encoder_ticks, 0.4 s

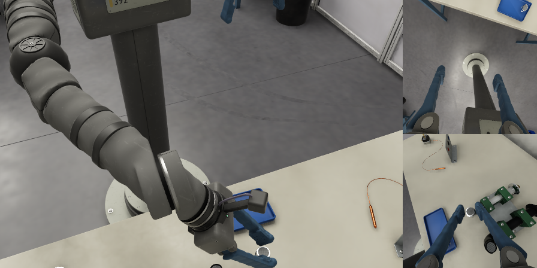R joints 85 11 -90 35 -81 65 -66, 795 -37 104, 30 57 -77, 88 -47 0, 28. L joints 103 45 -68 122 -121 144 -154, 374 182 311, 0 0 -100, 0 -100 0, 124. Camera 1003 -263 698, -62 31 -72, 45 89 0
3014,2178,1023,2447,1127,2789,1301,28,3221,2565,1273,3433,671,3681,298,124

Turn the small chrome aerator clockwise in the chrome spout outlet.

3022,2221,994,2564,1079,2693,1505,14,3221,2566,1272,3432,671,3680,297,124
